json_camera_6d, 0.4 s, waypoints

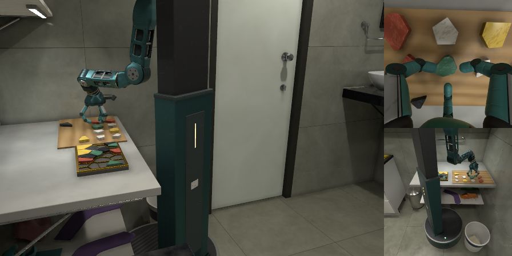R -472 -27 1549, 0 96 29, -13 28 -95, 50, tips 0 -33 138, 29 17 137, -29 17 137. Base. Camera 470, 1 -96 -29
{"arm": {"position": [-0.472, -0.027, 1.549], "rotation": [0.992, 0.041, -0.122, -0.129, 0.285, -0.950], "gripper": 0.050, "thumb": [0.000, -0.033, 0.138], "index": [0.029, 0.017, 0.137], "middle": [-0.029, 0.017, 0.137]}, "base": [0.000, 0.000, 0.000]}

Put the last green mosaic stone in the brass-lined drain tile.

{"arm": {"position": [-0.473, -0.023, 1.554], "rotation": [0.994, 0.043, -0.104, -0.112, 0.284, -0.952], "gripper": 0.050, "thumb": [0.000, -0.033, 0.138], "index": [0.029, 0.016, 0.137], "middle": [-0.029, 0.017, 0.137]}, "base": [0.000, 0.000, 0.000]}
